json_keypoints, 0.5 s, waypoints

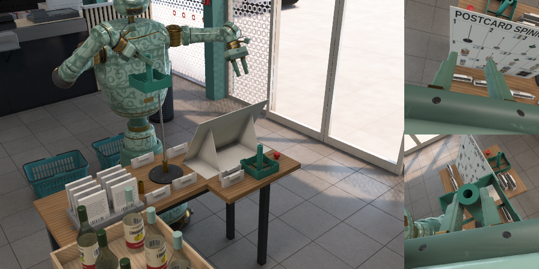R 510 -181 1302, 19 76 -62, 97 -24 -1, 25. L 519 318 1140, 46 0 -89, -1 -100 0, 42. Base. Camera 1893 -959 1772, -71 53 -46, 61 79 -3
{"right": {"points": [487.4, -272.6, 1376.4, 488.3, -175.7, 1302.2, 531.7, -186.6, 1301.9]}, "left": {"points": [463.4, 318.3, 1246.7, 519.0, 287.5, 1140.3, 519.3, 349.4, 1140.6]}, "base": [0.0, 0.0, 0.000]}

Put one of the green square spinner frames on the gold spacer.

{"right": {"points": [499.0, -240.3, 1351.9, 504.4, -143.7, 1278.4, 541.8, -153.5, 1278.3]}, "left": {"points": [463.1, 318.3, 1246.9, 518.7, 287.4, 1140.6, 519.0, 349.3, 1140.8]}}
